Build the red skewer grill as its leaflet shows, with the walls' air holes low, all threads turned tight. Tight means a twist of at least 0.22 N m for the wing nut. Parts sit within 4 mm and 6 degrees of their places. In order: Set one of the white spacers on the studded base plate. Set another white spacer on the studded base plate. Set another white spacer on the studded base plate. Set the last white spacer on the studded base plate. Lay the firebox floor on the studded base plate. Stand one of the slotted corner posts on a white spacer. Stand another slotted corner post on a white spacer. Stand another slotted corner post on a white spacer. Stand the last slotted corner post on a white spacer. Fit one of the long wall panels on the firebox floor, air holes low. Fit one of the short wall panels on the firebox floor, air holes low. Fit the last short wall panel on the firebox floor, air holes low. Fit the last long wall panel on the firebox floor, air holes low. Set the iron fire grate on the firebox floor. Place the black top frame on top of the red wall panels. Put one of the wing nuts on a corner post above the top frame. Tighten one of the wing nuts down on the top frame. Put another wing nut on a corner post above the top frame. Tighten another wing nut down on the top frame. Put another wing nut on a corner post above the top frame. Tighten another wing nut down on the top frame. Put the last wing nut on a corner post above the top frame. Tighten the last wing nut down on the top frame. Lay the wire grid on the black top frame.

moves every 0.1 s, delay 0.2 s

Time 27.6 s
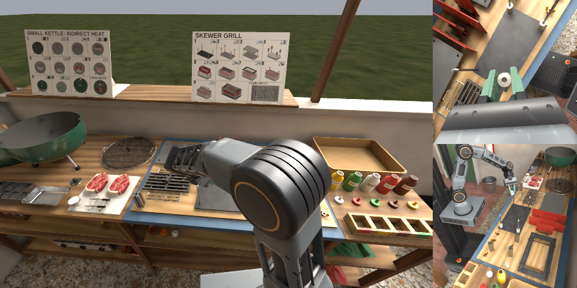C540 R489630356549579537560501420022e515548284

R484508499
hold
hold
R500500501500499500500
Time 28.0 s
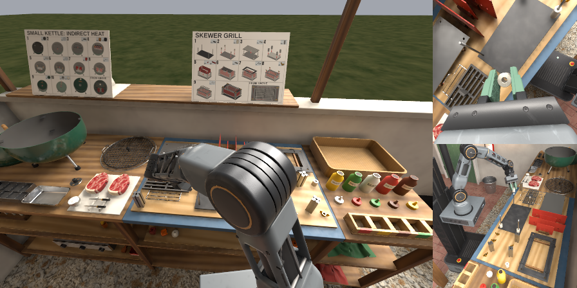C540 R480633355547578540564501423022e510551286

R500500501
hold
R501501500
R501505500
R501510500
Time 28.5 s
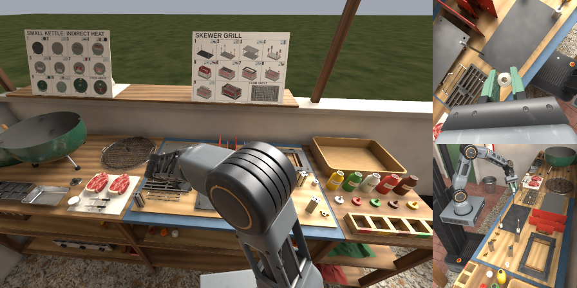C540 R480633355547578541564501423022e510551286

R500511500
R500511500
R500518500
R500527501
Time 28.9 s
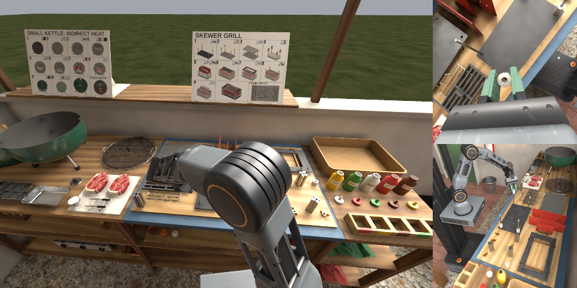C540 R480638355547578541564501423022e509552287

R500534501
R500538500
R500541500
R500539500
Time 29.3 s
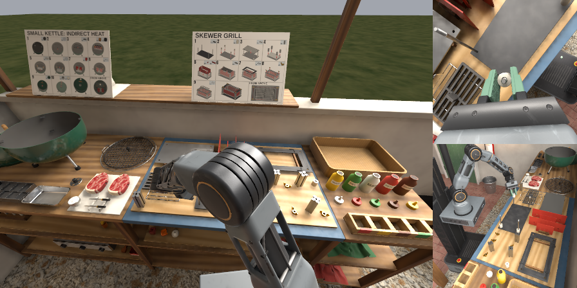C540 R480652356547578541564501423022e503556292

R500535500
R500530500
R500521499
R500513499
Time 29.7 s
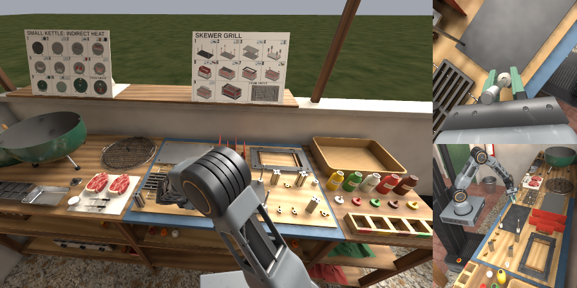C540 R480667356547578541564501423022e497564298

R500505500
R500501500499500500517
hold
hold
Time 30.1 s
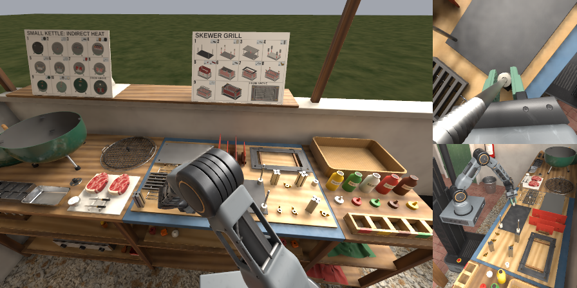C540 R480671355547578540564501423022e495565299

hold
hold
hold
hold
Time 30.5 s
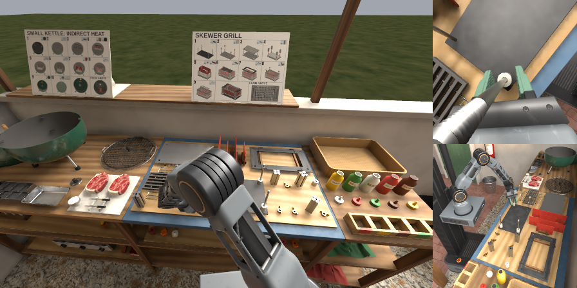C540 R480671355547579540564501423039e495565299

hold
R495490495
R488479490501501500500
R483465483503503502500
R481455480504507504500
R487450479508513508500
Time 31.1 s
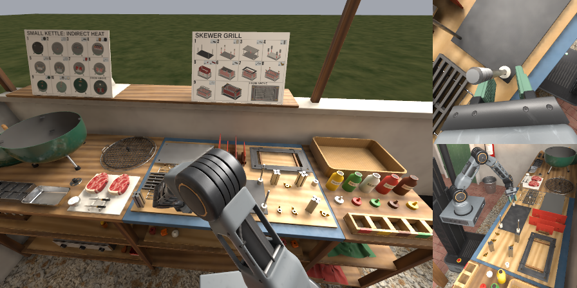C540 R475662351547578541563503422039e497561294

R496452483512519512506
R507460489515523515500
R516469494516526516500
R522478499516527517500
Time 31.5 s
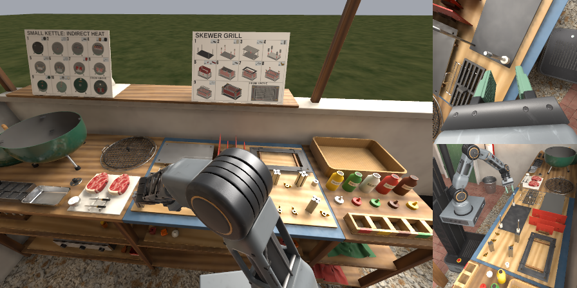C540 R473642344544579542539525411039e506551284

R526483502516528518500
R528487504516528518500
R529489505516528518500
R530491506515527518500
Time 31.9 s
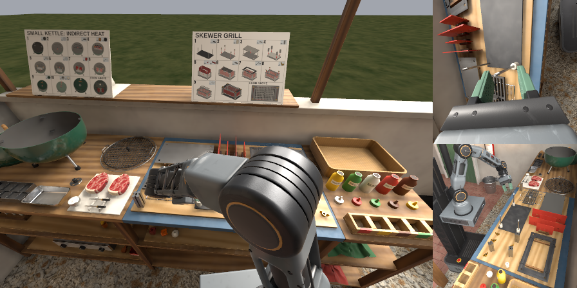C540 R485634345540580544486553416045e517546278

R531493507515527518500
R532495508514528518500
R533496508514528518500
R534496508514528519500
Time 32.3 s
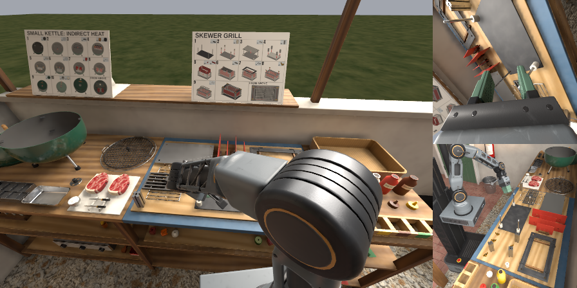C540 R497631347537581546446558440045e526543273

R534497509514528519500
R534499509513527519500
R534500510513527519500
R535500510513528519500
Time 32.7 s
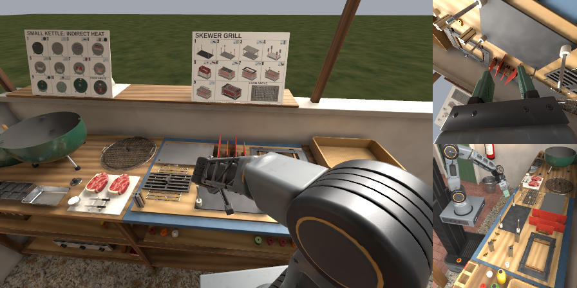C540 R512630351533582548413546480045e533542268

R535500510512528520500
R535501510511527520500
R536501511511528520500
R535502511511528520500
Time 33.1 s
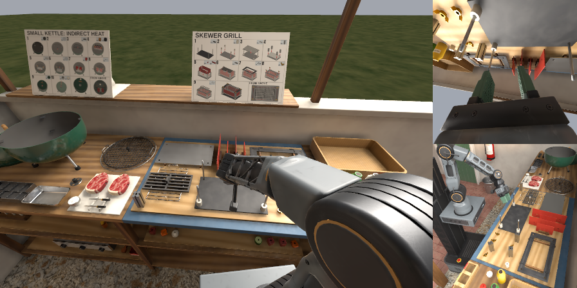C540 R527630356528582550405517525045e536542264

R536502511511528520500
R536502511510527520500
R537503512510528520500
R537504512510528521500
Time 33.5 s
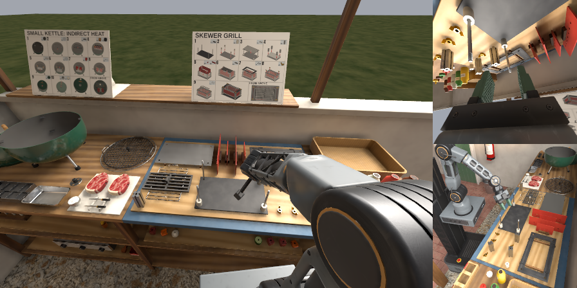C540 R543631361524582552423483562045e537542265

R537504512510528521500
R538504512509528521500
R538505512508528521500
R538505512508527521500
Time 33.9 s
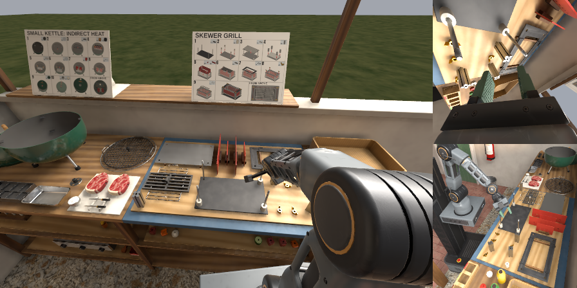C540 R559633366520581554464455582045e538542271

R538505512508527522500
R538506512508528522500
R539507513507528522500
R538508513507528522500
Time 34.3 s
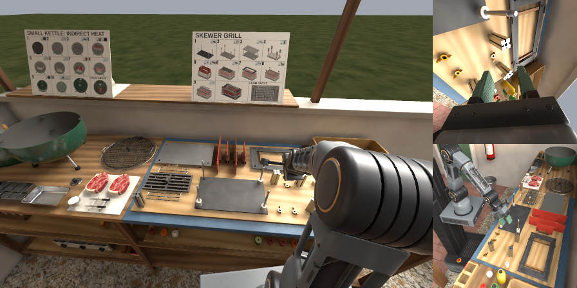C540 R576636371516581556515442580045e544544280

R538509513507528523500
R538510513506528523500
R538510513506527523500
R538511513506527523500
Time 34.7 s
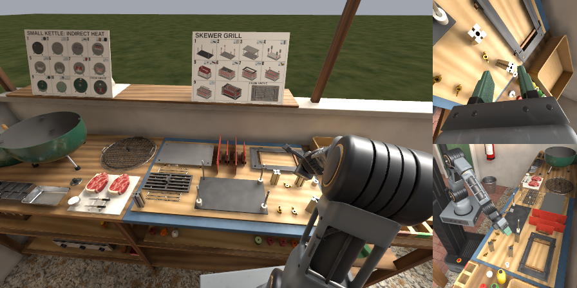C540 R593639377512580558564449557045e553548289

R538512512505527523500
R539516513504528523500
R539520513504527523500
R535527512504524521500
